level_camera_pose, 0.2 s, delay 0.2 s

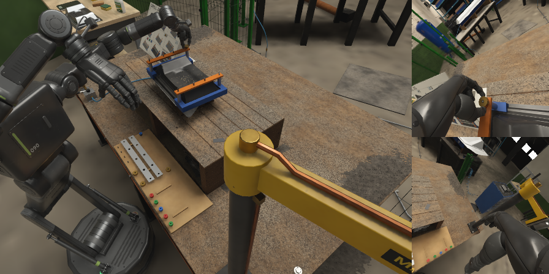R -272 451 595, -1 100 0, 94 0 -33, 96, tips 15 -12 123, 21 106 124, 4 106 125, -13 107 122, -28 104 102. L -149 693 1362, 0 100 0, -45 0 -89, 9, tips 9 -31 125, 22 -64 126, 7 -45 74, -10 -41 66, -21 -40 60. Base. Camera 1090, -4 73 69, 100 5 0
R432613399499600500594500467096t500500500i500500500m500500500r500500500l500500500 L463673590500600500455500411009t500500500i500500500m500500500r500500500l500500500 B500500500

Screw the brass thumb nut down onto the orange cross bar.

L463673590500600500455500411007t492500500i507502500
